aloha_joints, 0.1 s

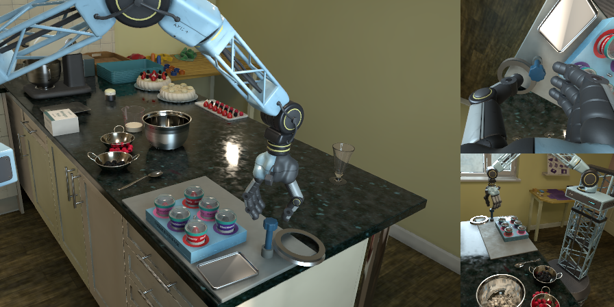R joints 53 57 24 82 -28 46 -126, 672 -483 162, 0 0 -100, -29 96 0, 54, tips 0 -40 176, 30 37 178, 0 38 178, -30 38 178. Torso joints 763. Camera -228 -998 782, 73 55 -41, 61 -79 5
[0.928, 1.001, 0.419, 1.434, -0.496, 0.809, -2.205, 0.36, 0.000, -0.040, 0.176, 0.030, 0.037, 0.178, 0.000, 0.038, 0.178, -0.030, 0.038, 0.178, 0.763]

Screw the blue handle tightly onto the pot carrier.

[0.924, 1.024, 0.411, 1.429, -0.503, 0.790, -2.202, 0.36, 0.000, -0.040, 0.175, 0.030, 0.038, 0.178, 0.000, 0.038, 0.178, -0.030, 0.037, 0.178, 0.763]
